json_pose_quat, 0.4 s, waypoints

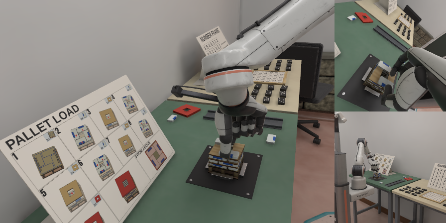R 536 286 86, 0 0 -100, -5 -100 0, 17, tips 25 39 155, 25 91 156, 9 64 90, -14 60 80, -31 59 73. Base. Camera 419 871 483, 41 -81 -42, -90 -42 -9
{"arm": {"position": [0.536, 0.286, 0.086], "rotation": [0.002, -1.000, 0.023, -0.002], "gripper": 0.017, "thumb": [0.025, 0.039, 0.155], "index": [0.025, 0.091, 0.156], "middle": [0.009, 0.064, 0.090], "ring": [-0.014, 0.060, 0.080], "little": [-0.031, 0.059, 0.073]}, "base": [0.000, 0.000, 0.000]}

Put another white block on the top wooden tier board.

{"arm": {"position": [0.511, 0.233, 0.101], "rotation": [0.004, -0.974, 0.226, -0.001], "gripper": 0.022, "thumb": [0.024, 0.036, 0.155], "index": [0.024, 0.097, 0.156], "middle": [0.009, 0.062, 0.104], "ring": [-0.014, 0.058, 0.090], "little": [-0.029, 0.054, 0.082]}}
